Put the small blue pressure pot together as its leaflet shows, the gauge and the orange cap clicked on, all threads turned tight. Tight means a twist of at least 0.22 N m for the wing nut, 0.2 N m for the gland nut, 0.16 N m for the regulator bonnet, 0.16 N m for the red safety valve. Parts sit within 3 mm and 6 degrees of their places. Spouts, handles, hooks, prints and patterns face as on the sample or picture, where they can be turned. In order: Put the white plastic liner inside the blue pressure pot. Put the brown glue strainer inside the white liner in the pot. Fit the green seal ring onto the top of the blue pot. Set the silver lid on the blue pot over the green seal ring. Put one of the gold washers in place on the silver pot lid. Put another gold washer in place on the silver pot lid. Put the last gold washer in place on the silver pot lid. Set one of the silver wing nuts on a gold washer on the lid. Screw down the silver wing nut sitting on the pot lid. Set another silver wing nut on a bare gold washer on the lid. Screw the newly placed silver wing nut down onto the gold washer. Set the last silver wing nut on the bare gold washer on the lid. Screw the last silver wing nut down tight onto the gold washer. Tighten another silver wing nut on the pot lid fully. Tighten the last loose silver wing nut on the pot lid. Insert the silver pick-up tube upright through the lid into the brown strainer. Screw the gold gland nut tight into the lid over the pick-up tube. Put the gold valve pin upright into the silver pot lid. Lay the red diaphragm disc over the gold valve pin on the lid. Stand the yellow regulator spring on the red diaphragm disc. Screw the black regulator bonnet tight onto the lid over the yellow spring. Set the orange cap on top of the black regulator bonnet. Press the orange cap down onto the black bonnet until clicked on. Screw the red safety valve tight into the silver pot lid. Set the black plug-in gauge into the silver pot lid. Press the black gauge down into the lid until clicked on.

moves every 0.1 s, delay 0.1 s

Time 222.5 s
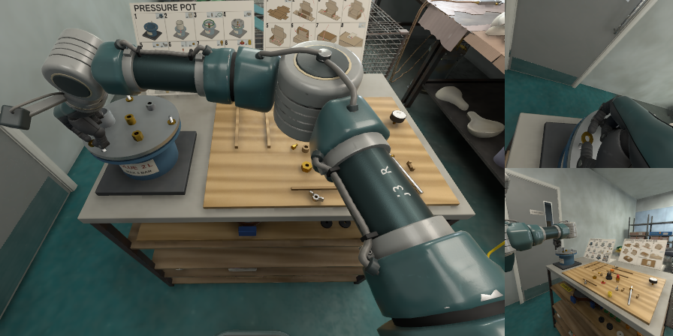C552 R415588337500600500412500548006t518532607i518561608m507545563r490542556l478542551e520541315 E500552

hold
R501502498
R502505498
R502506499
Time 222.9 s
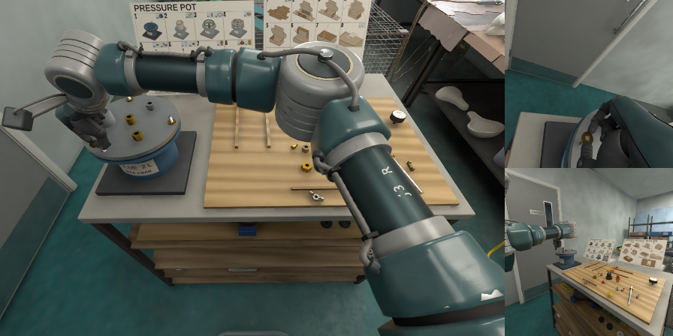C552 R416589337500600500412500548006t518532607i518561608m507545563r490542556l478542551e521541316 E500552

R501505499
hold
R501504499500500500500
hold
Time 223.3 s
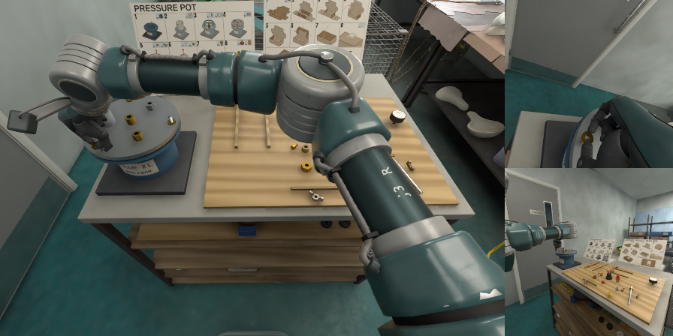C552 R416590337500600500412500548006t518532606i518561608m507545563r490542556l478542551e521542316 E500552

hold
R500500499
R500498499
R500496499
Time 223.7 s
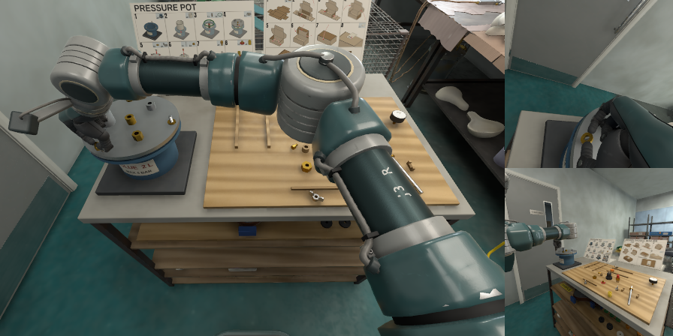C552 R416590337500600500412500548006t518532606i518561608m507545563r490542556l478542551e521542316 E500552

R500496499
R500497498
hold
hold
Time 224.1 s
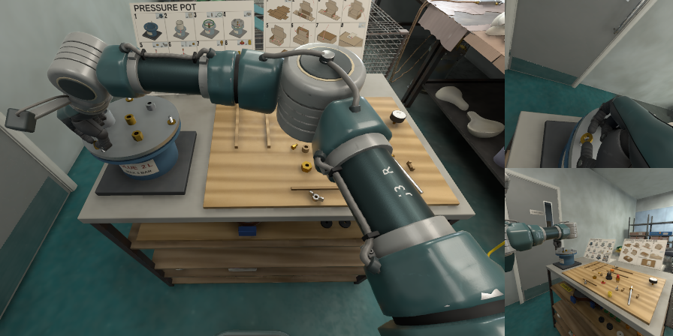C552 R416589337500600500412500548006t518532606i518561608m507545563r490542556l478542551e521541316 E500552

hold
R500500500498500502500
R501500500495500503500
R502500500492500505500
R502499500490500508500
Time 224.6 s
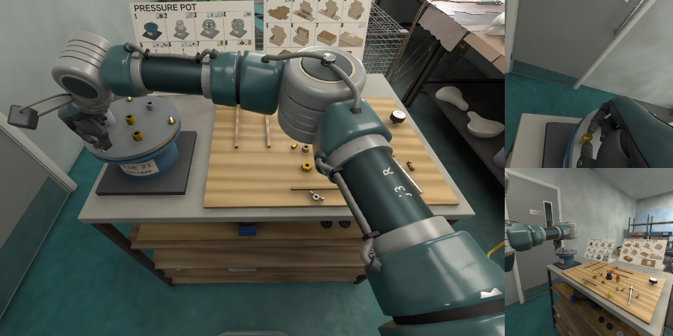C552 R416589337498600496412500548006t518532606i518561608m507545563r490542556l478542551e522543316 E500552

R503500501487500509500e511515503
R503501501486500510500e510514503
R502500501486500510500e511514502
R502500500486500510500
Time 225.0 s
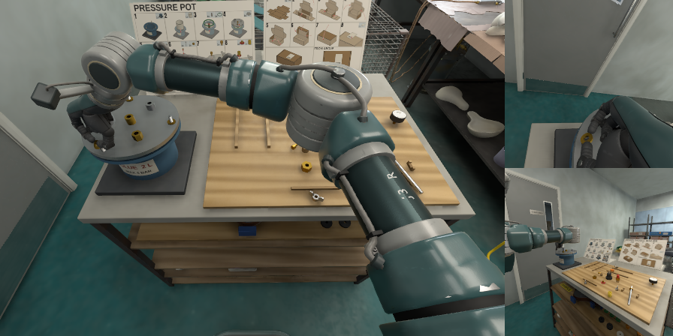C552 R416589337485596478412497548006t518532606i518561608m507545563r490542556l478542551e527549317 E500552

R502501500487500509500e507515501
R502501500489500508500t499505498r499501500e505509501
R501500499492500505500
R501500499495500503500
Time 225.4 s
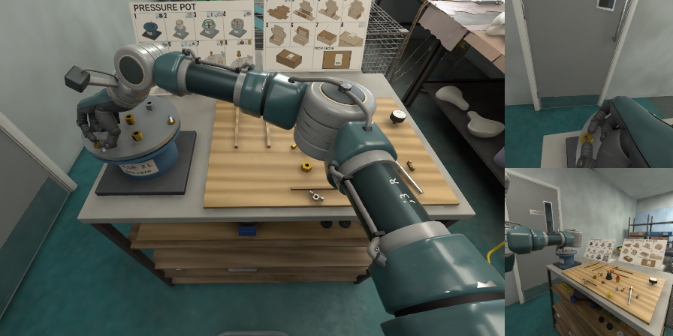C552 R417589337473588460413495549006t518532606i518561608m507545563r490543556l478542551e530554318 E500552

hold
hold
R500500499500500500500
hold
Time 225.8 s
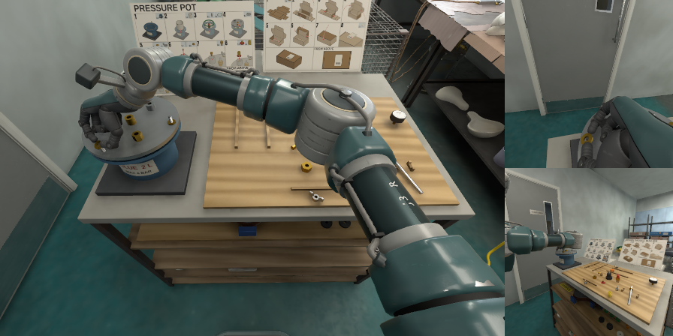C552 R417589337470585456413495549006t517532607i518561608m507545563r489543556l478542551e531556318 E500552

hold
hold
hold
R500501498
hold
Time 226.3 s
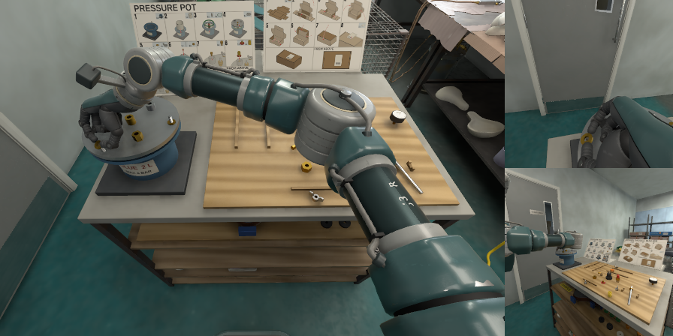C552 R417589337470585456413495549006t517532607i518561608m507545563r489543556l478542551e531557318 E500552

hold
hold
R499499499
Ri501494497
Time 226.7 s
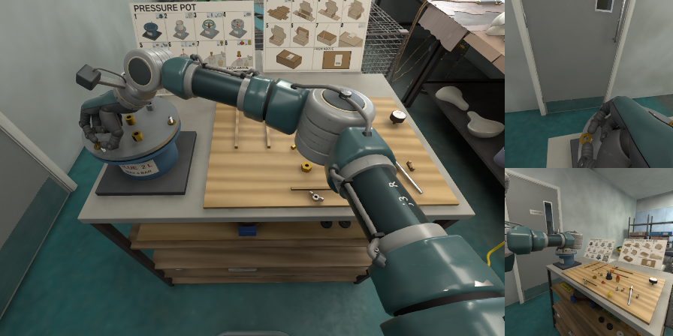C552 R417589336470585456413495549006t517532607i518560608m507545563r489543556l478542551e531557318 E500552

R500497499499500501500t501503498i501496498e501497500
R500496500498500502500t500502499i500497499m500500502r500499501l501499501e502495500
R500497502496500504500m500499503r500499502l501499502e501500500
R500500503494500506500r500499502
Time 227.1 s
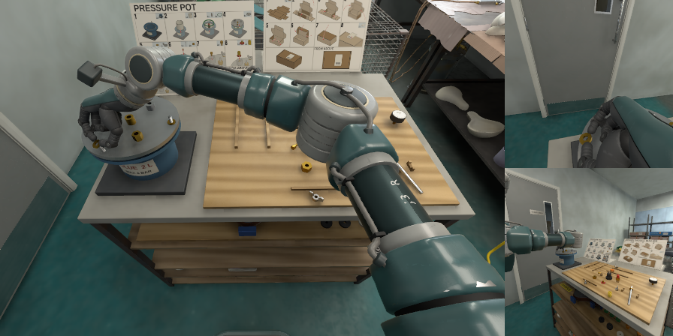C552 R417588337469583454413494549006t517532607i518560608m507545564r490542557l478542551e531555318 E500552

R500501503494500506500i501497498m500500502r500500502l500499502
R500501501495500504500e501505499
R499500499
hold
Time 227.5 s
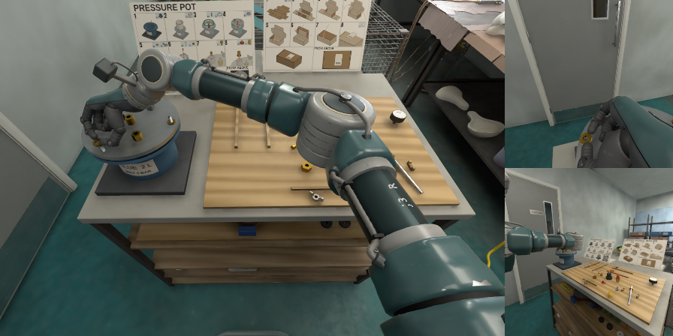C552 R416588338463577448414492550005t517532607i518560608m507544566r490542559l478540554e531558318 E500552

hold
hold
R500502498
R501504498
R501505499
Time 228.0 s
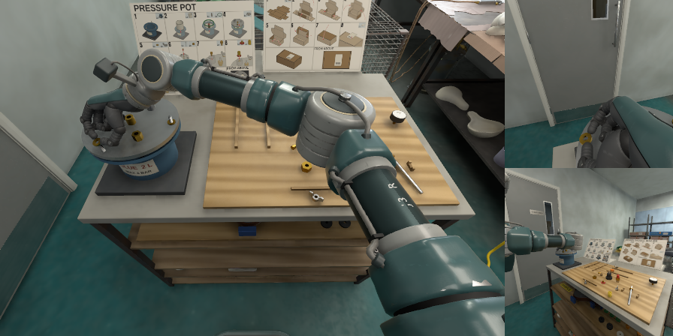C552 R416588338463577448414492550005t517532607i519560607m507545566r490542559l478540554e531558318 E500552

R500504499
R500503499
R500503499
hold
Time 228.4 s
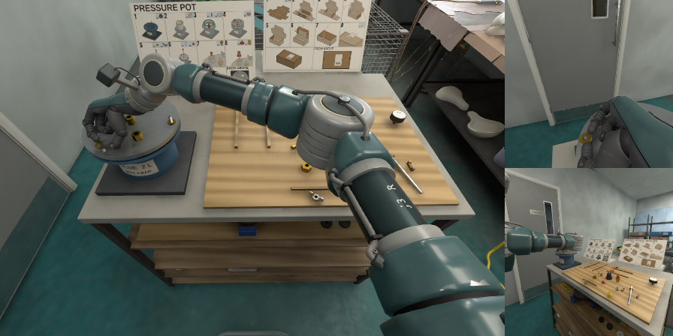C552 R416590338463577447414492550005t517532607i519560607m507545566r490542559l478540554e531559318 E500552

hold
hold
R500500498502500498500t501502498i500497499
R499500498505500496500
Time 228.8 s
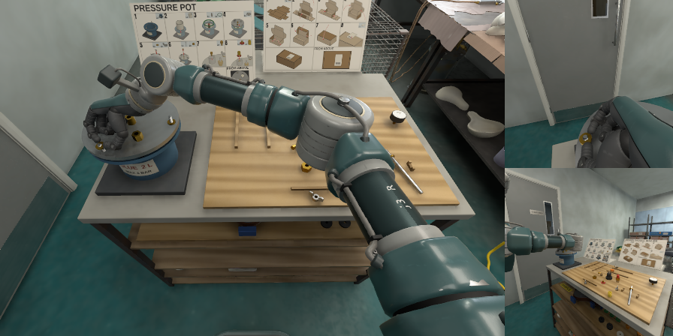C552 R416591338463577448414492550005t517532607i519560607m507545566r490542559l478540554e531560318 E500552

R499500498508500494500
R499500498511500492500
R498501497513500490500
R498502497513500489500t500502500i501496499
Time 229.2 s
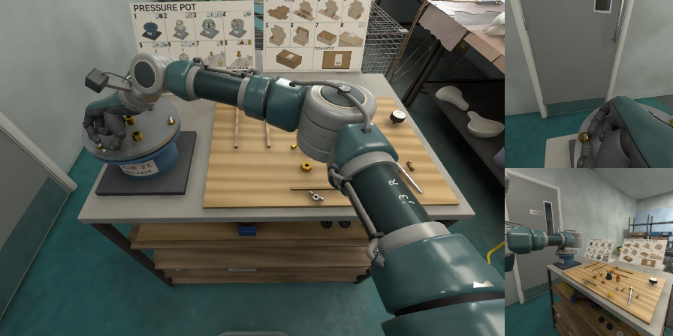C552 R416592338470585457413494549004t518533606i518560608m507545566r490542559l478540554e530553318 E500552

R499502497512500490500t500502500
R499503497511500491500t500503499
R499502497508500493500i500496498m500500499r500500499l501501499e493493498
R499502497505500496500t500504498m500500498r500501498l501501498
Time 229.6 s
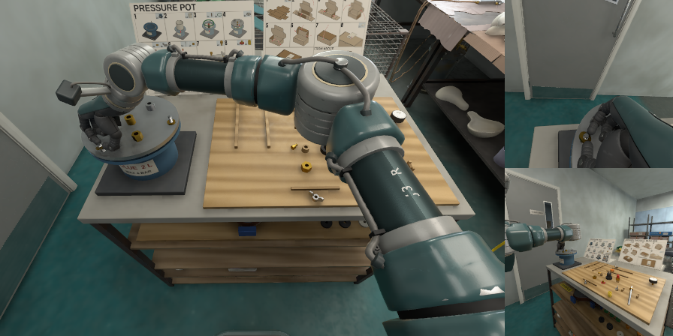C552 R417593339483595473413498548003t517533606i519559608m507545566r490542559l478540554e527543317 E500552

R499502498502500498500t501502499i500498499
R499501498501500499500t501503499i500498500m499500500l501500500
Rm500500501r500499501l500499501
Rm500500502
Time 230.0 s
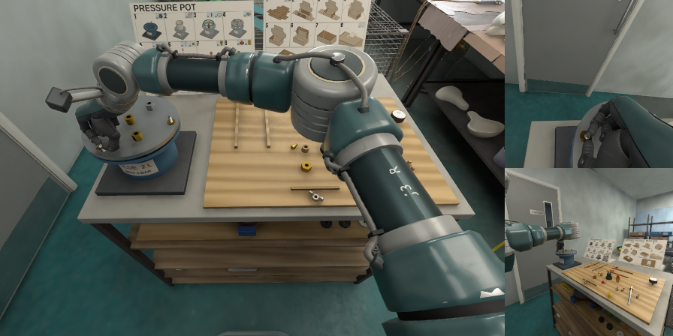C552 R417593338487597478412499548001t517534605i519556606m506545565r490543557l479541552e526543317 E500552

Ri500499500
Rt500501500m499500500r500501500l500501500
Rt500499500i500501500m500500499r500501499l500501499
Rt500498500
Rt500497500i500503500m500500499
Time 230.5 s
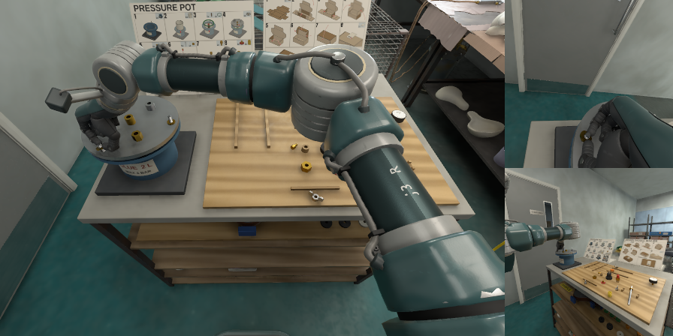C552 R417593338487597478412499548001t517534606i519556606m506544566r490543558l478541553e526542317 E500552

Rt500497500
Rt500494500i499507500m500500501r500500501l501500501
Rt500494500i499507501m500499505r500500502l500500503
Rt500497500i499506501m500500506r500497504l501498505
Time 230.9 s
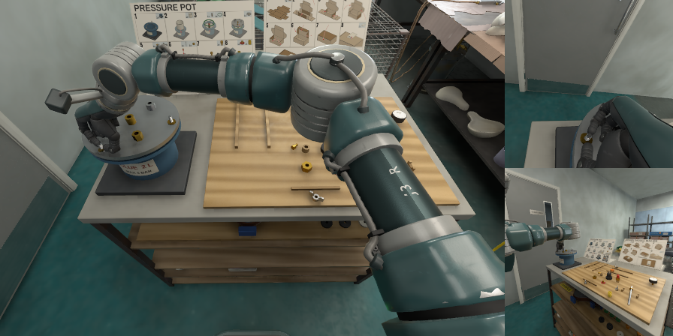C552 R417593338487597478412499548007t517530606i519560606m506544565r490543558l478541552e526543317 E500552

Rm500500506r500498504l500499503
Rm500500505r500499502
Rr500500502l500500502
Rr500500502
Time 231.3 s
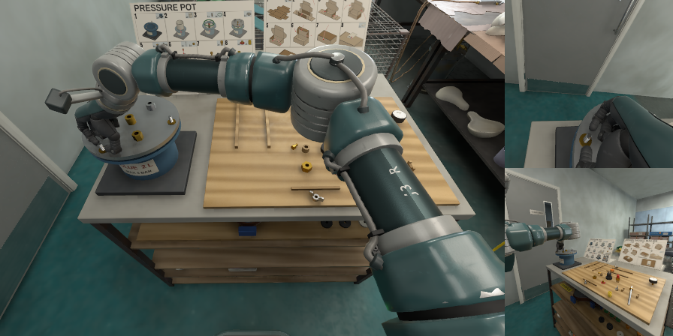C552 R417593338487597478412499548013t517527606i518566607m506544573r490541562l478540556e526543317 E500552

hold
Rr500500502l500500501
R500498499r500500502
R500492499
R500486499r500500501l501499501
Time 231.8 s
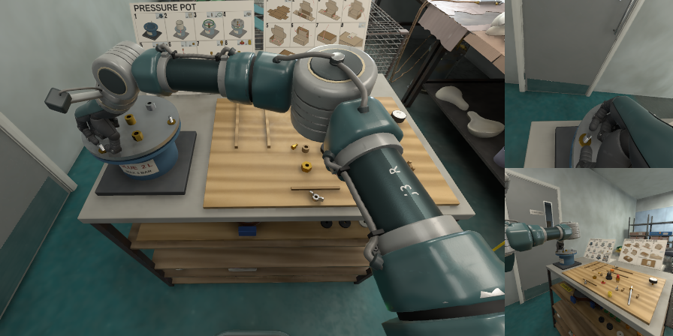C552 R417593338487597478412499548013t517527606i518566607m506544574r490540565l478540559e526543317 E500552

R500485499
R500487499
hold
hold
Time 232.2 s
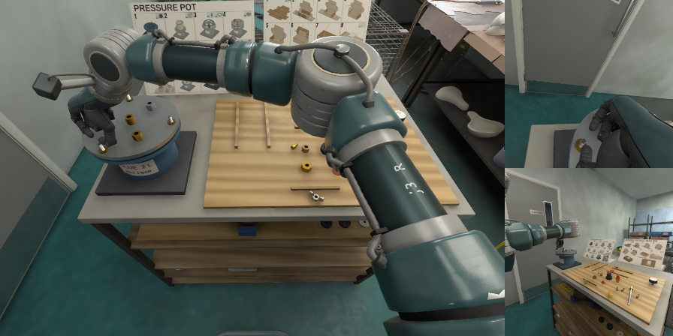C552 R417587338487597478412499548013t517527606i518566607m506544574r490540566l479539560e526540317 E500552

hold
R500499499t500500502i499502503
Rt501494509i498509511
Rt500480517i497524517
Rt499468515i498531513
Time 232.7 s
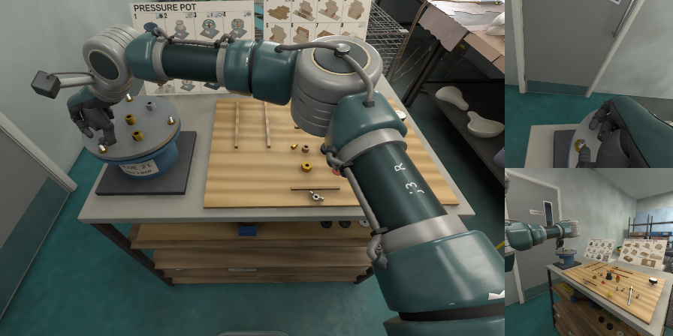C552 R417587338487597478412499548019t518523612i516572615m506544574r490540566l479539560e526540316 E500552

Rt500469507i500525505
Rt499481501i501515499
Rt498491499
hold
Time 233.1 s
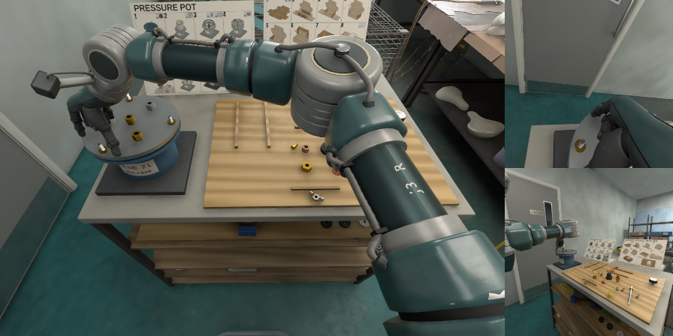C552 R417587338487597478412499548069t517490624i515604624m506544574r490540566l479539560e526540316 E500552

hold
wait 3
R500492498t500502501i500493502
R502484498500501500500t500507501i500487501
R513483497500505499500t500512501i500484501
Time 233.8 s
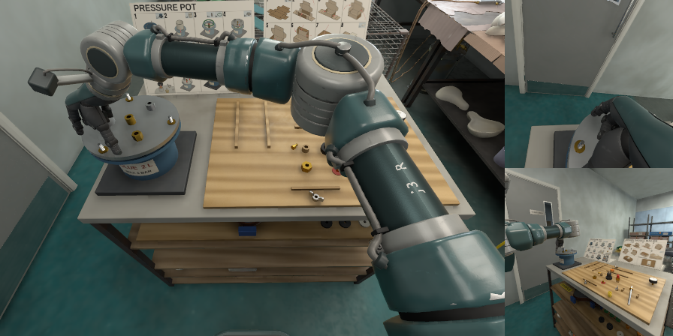C552 R417585338487597478413499549069t515489623i515601625m506544574r490540566l479539560e526539316 E500552

R527487496500510498500t500514501i500488500
R539497495500514498500i500489500
R546507494501516497500i500487500
R548512493501517497500t500503498i500488500e539479495
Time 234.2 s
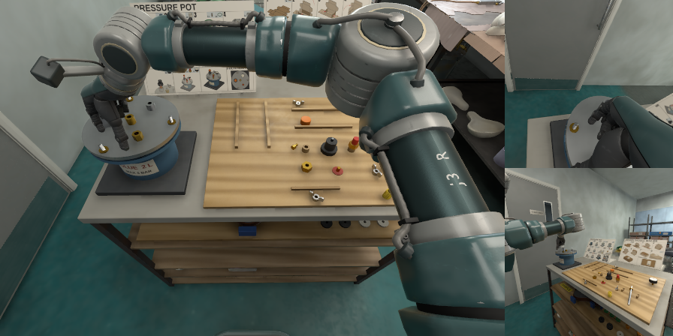C552 R429582337486597481422501562044t515504626i515584625m506544574r490540566l479539560e536532316 E500552

R546512493500518497500t500507499i500488500
R546512493500518496500t500510500i500488500
R546512494500518496500t500511500i500488500
R546512494500518496500t500511500i500495500e529490491
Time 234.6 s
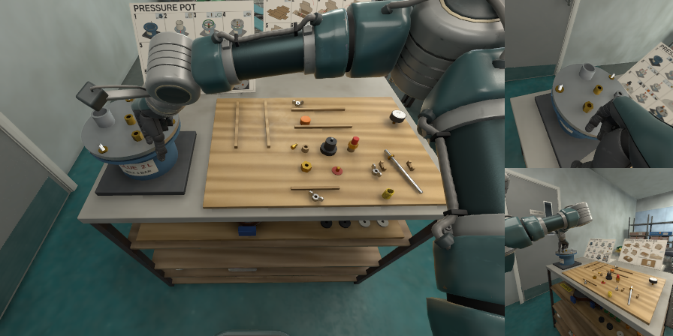C552 R450587335486598486441503581029t515512624i515568626m506544574r490540566l479539560e553524314 E500552

R546512494500518496500t500511500i500496500e527490490
R545512494500518496500t500511500e527494491
R545513494500518496500t500511500e526497491
R545513494500518496500t501511497i502488496m500500499r500500499l500500499e525499491
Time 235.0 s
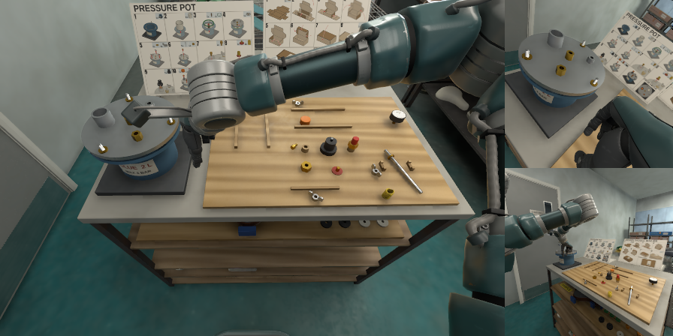C552 R473593333488599491469505595011t515527625i515563626m506544574r490540566l479539560e568520309 E500552

R545512494500518496500t500501500i500499500m500500501r500500501l501500500e525502491
R545512494500517496500t500503499i500497499m500500501r500500501l501500500e525502490
R545513494500517496500t501517495i502486495m500500498r500500498l500500499e524502489
R546513494500518496500t499500501i499504501m500500499r500500499l499500500e522503489
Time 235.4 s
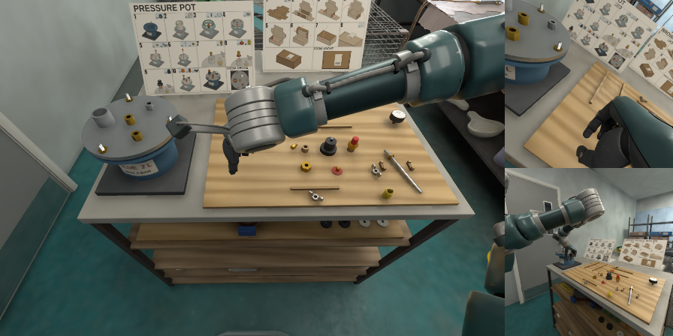C552 R491598332490599494492505600004t516532624i516558624m506544575r490540566l479539559e576520305 E500552

R546512494501518496500t499496502m500500501r499500500e523504488
R545512494501518496500m500500501r500500501l500500501e523505488
R545512494500518496500m500500501e522507488
R545512494500518496500e523507487
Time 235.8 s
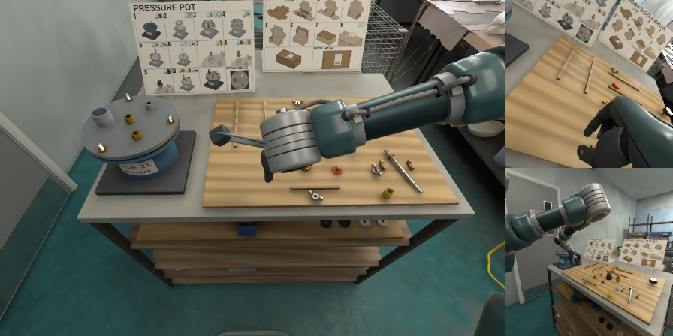C552 R512603330493600497520504598006t515532625i515562626m506544574r490540566l478539560e586522300 E500552

R545513494500518496500e522507486
R545513494500517496500e523508484
R544512495501517496500
R538515495501515497500e522521486
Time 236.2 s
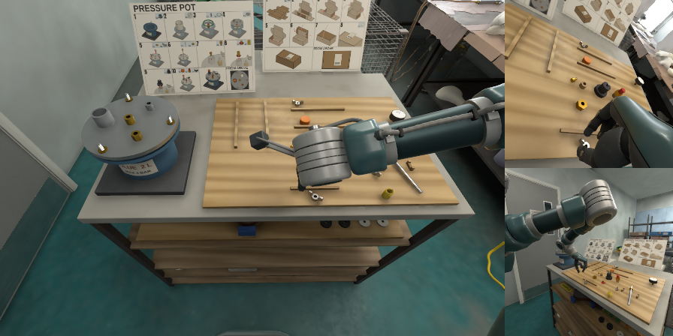C552 R532609328498600499545502589006t515531625i515562626m506544575r490540566l478539560e596525294 E500552

R529517496500512497500e519525490
R516517497500507498500e510521496
R504514498e505515500
R499508499
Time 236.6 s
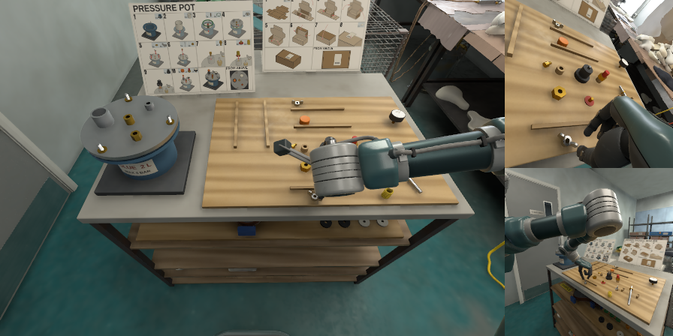C552 R543616327500600500557500582006t515531625i515562626m506544575r490540566l478539560e603534290 E500552

hold
hold
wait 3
R498499500
hold
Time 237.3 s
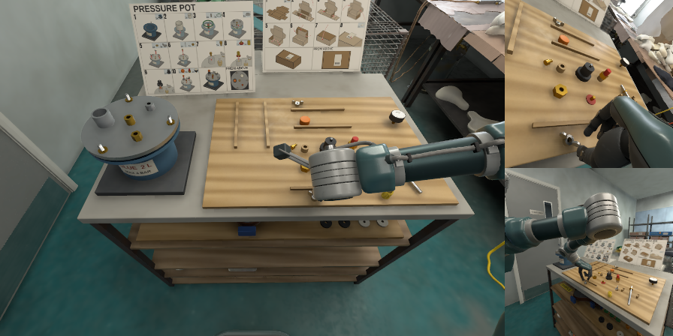C552 R543617327500600500557500582006t515531625i515562626m506544575r490540566l478539560e603536290 E500552

hold
R499499499
hold
R499500499
R499507499
R499514498500501500500
R499516498500502500500
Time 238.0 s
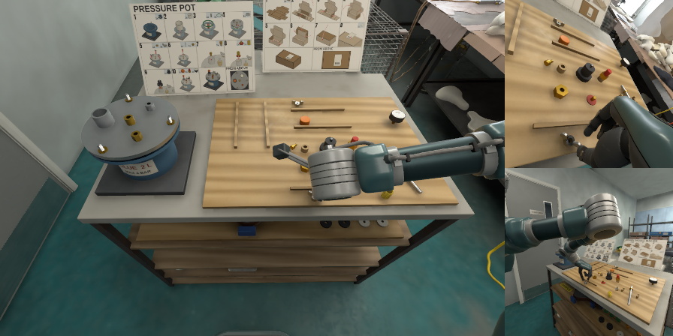C552 R543619327500600500557500582006t515531625i515562626m506544575r490540566l478539560e603538291 E500552

R499513499
R499507499
hold
hold
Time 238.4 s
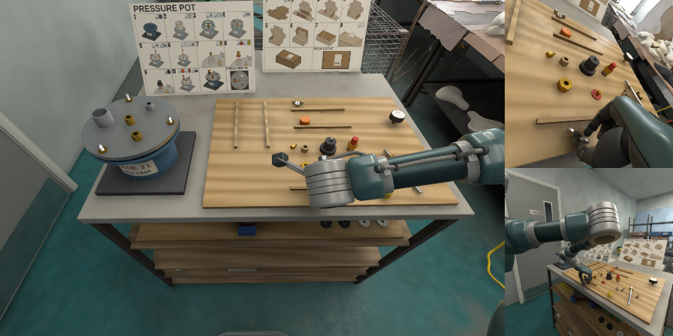C552 R543624327500600500559500581006t515531625i515562626m506544575r490540566l478539560e602540292 E500552

Rt500504500i500497500
Rt500507500i501494500
hold
Rt500506500i501494500
Rt500506500i500494500
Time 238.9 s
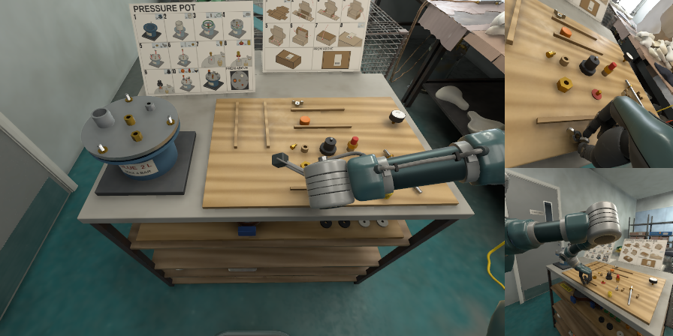C552 R543624327500600500559500581000t515537625i516557626m506544575r490540566l478539560e602540293 E500552

Rt500504500
Rt501506497i501494497m500500499l501500499
Rt502511495i502489495m500500497r500500497l501500497
Rt502515494i503486494
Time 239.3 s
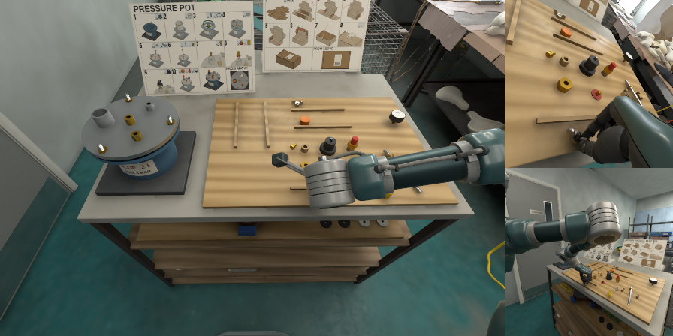C552 R543624327500600500559500581000t515539625i516554626m506544574r490540566l479539559e602540293 E500552

Rt502514495m500500497r500500497l501500497
Rm500500497r500500497l501500497
Ri501486494m500500497r500500497
Rm500500497r500500497l500500498
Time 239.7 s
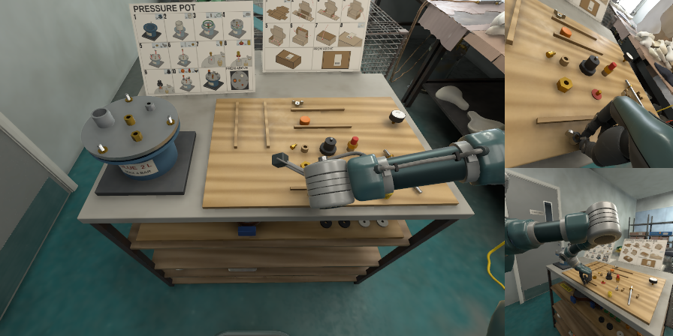C552 R543624327500600500559500581000t515541624i518554626m506544571r490540562l479539556e602540293 E500552

R499498499m500500497r500500497l500500498
R499491499
R496484500500499500500m500500497r500501498l500501498
R486479505501494500500e494486502
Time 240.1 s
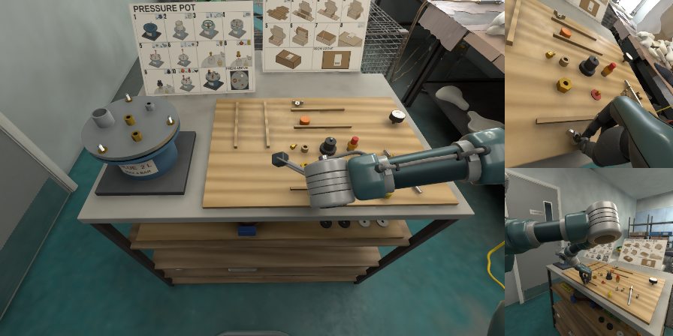C552 R542622327500600500559500581000t515541624i516554625m506544567r491540558l479539553e602539292 E500552

R475477510501489500500m500500497r499501499
R465479513501485500500
R460481515501483500500m500501498r499501499l500501499
R459482516502482500500e481486513
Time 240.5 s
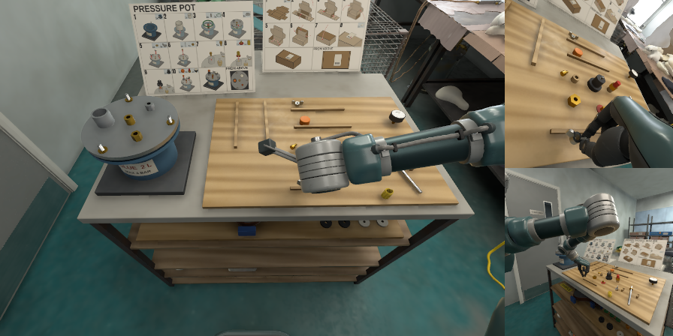C552 R531613332500600501543499590000t515541624i516554625m507544564r490541557l479540552e595533297 E500552

R460482516502482500500
R460481515502482500500r500502499l500501500
R459482515502482501500
R459482516502481501500e482491509
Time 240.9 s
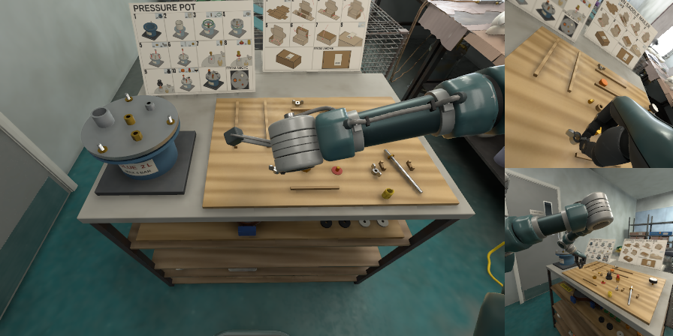C552 R514605339500600503517497598000t515541624i516554625m506545563r490542556l478542551e586528302 E500552

R460482516501481500500e481490508
R460482515502482500500e481492508
R459482515502482501500e481495508
R459482515502482501500e481495508
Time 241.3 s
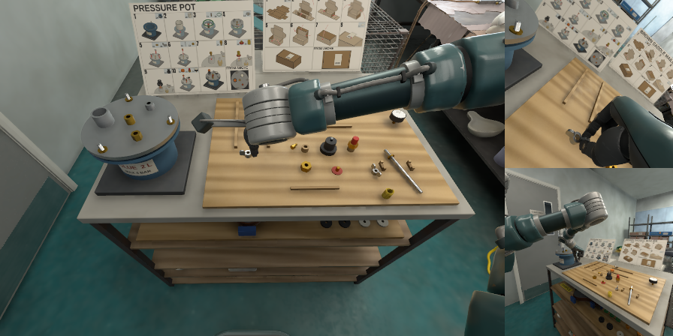C552 R498598345499600504493495600000t515541624i516554625m506545563r490543556l478542551e580524305 E500552

R460481516502482501500
R460482516502482500500
R460482516501482500500
R460482515502482501500e477499507
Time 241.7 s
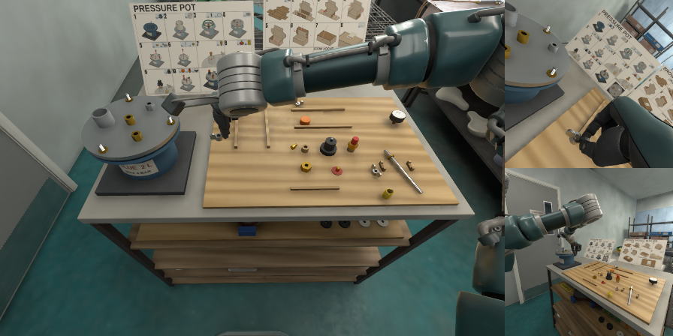C552 R481591352497600506466494594000t515541624i516554625m506545563r490543556l478542551e571523309 E500552

R460482515502482501500e476500507
R460482516502482501500e474503508
R460483516502482500500
R465488514502484500500
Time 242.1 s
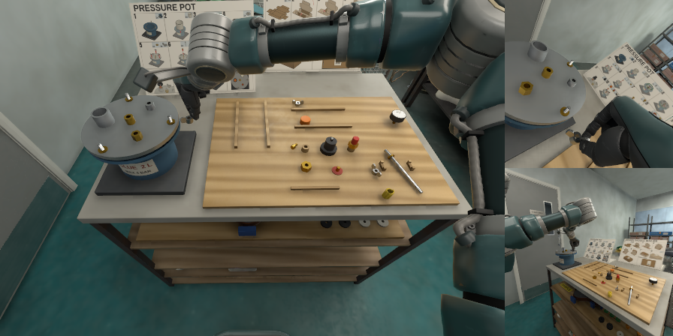C552 R461582360495600506439492579000t515541624i516554625m506545563r490543556l478542551e556523313 E500552

R471495511502487500500
R483503506501492501500
R494509500
R500507498
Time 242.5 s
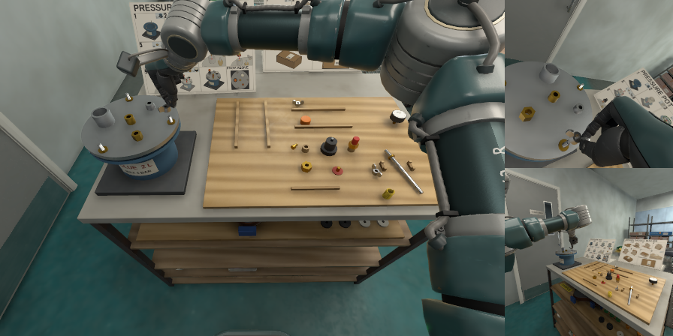C552 R451581364494600507428491568000t515541624i516554625m506545563r490543556l478542551e551527315 E500552

hold
hold
R499501499
hold
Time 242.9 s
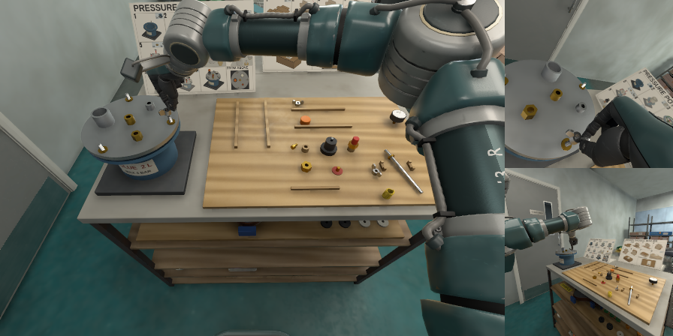C552 R451582364493600507427490568000t515541624i516554625m506545563r490543556l478542551e551528315 E500552

hold
R500502499
R500506499
R500508499
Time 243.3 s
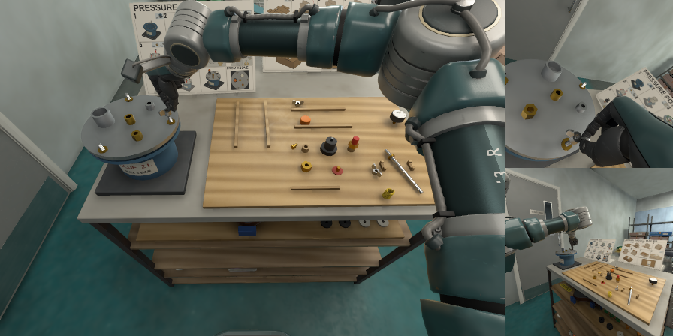C552 R451583364493600507427490568000t515541624i516554625m506545563r490543556l478542551e551528315 E500552

R500507498
R500506498
R500505499e499500500
hold
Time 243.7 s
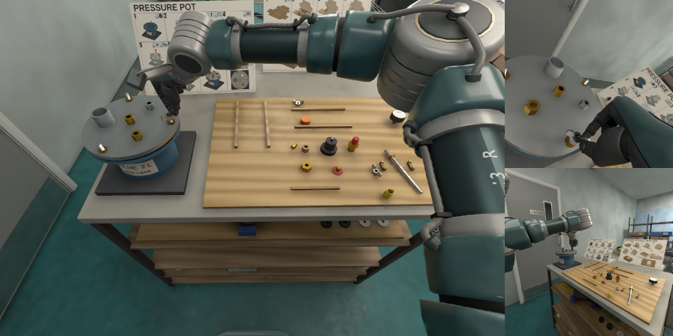C552 R451586364493600507427490568000t515541624i516554625m506545563r490543556l478542551e551530315 E500552

R499500499
R499500499
hold
R499500499500500499500t502510496i502490496
R499501499499500498500t501503499i501496499
